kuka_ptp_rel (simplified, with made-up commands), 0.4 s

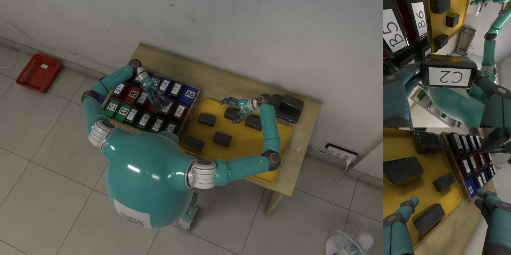R joints 54 59 -36 85 114 -82 -45, 475 -191 157, -16 70 -69, 38 69 61, 110, tips 0 -64 146, 12 63 147, -12 63 147. L joints 48 57 -35 85 -47 93 -76, 386 170 182, -47 -80 -37, 4 -44 90, 91, tips 0 57 146, 12 -51 147, -12 -52 147. Torso joints 467. Base. Camera -327 -438 1753, 36 22 -90, 40 -91 -6

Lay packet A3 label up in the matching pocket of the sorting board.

R: PTP_REL {A1 8.15, A2 2.21, A3 -9.33, A4 -2.25, A5 -21.32, A6 -6.01, A7 -8.26}
R: GRIP(110.9)
L: PTP_REL {A1 0.83, A2 7.63, A3 0.77, A4 7.50, A5 -13.78, A6 8.70, A7 -20.46}
L: GRIP(76.1)
